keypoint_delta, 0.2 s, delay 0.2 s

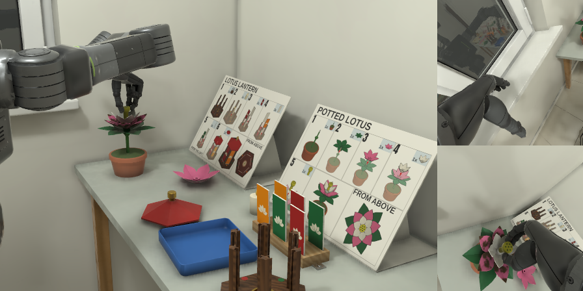R -287 376 1602, -1 100 0, 49 0 87, 24, tips 15 28 124, 24 68 125, 7 67 125, -10 41 57, -22 40 53. L -795 235 1377, 0 100 0, 0 0 -100, 96, tips 15 12 123, 21 -106 124, 4 -106 125, -13 -107 122, -28 -104 102. Camera 591, 0 30 95, 100 0 0

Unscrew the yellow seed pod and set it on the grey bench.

R496499502487501523517500476t500499500i499495500m500496500r500500509l501499507 L499500501500501499500501499
